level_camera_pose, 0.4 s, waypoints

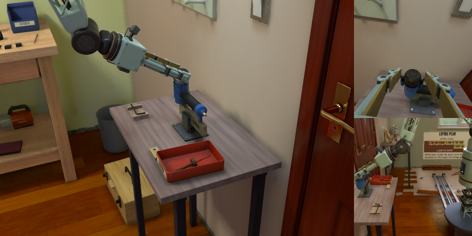R -11 468 1177, 80 50 34, 39 0 -92, 84. Base. Camera 672, -2 48 88, 100 3 0
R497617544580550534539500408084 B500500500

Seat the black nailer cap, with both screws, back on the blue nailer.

R497619544580550534539500408075
